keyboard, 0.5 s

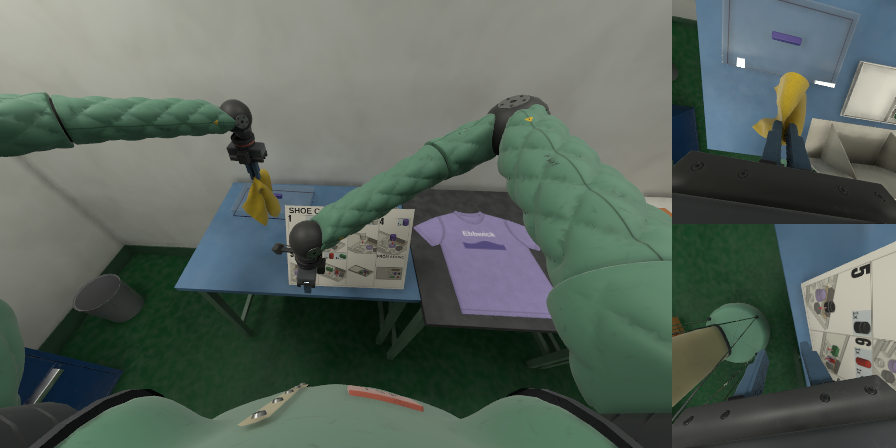R -80 619 315, -8 100 0, 5 0 100, 45. L -287 488 658, 0 100 1, 99 0 -11, 8. Base. Head 0 48. Camera 774, 0 75 66, 100 0 0

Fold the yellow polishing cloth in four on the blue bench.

R> a71 r44 w22 q2 j6 L> a50 r28 s38 i9 e14 l3 x3
